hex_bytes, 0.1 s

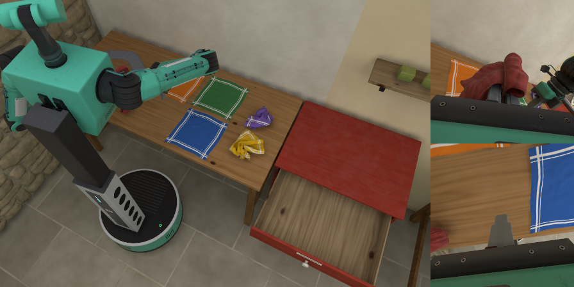R -352 1405 1180, 0 100 -1, 89 0 -46, 0. L -573 1292 1266, 79 5 61, 56 -46 -69, 5. Base. Camera 2385, -3 85 52, 100 4 0

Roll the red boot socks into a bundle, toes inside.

800800800800800800FF08017FD7FD8047F3813FFF800800800
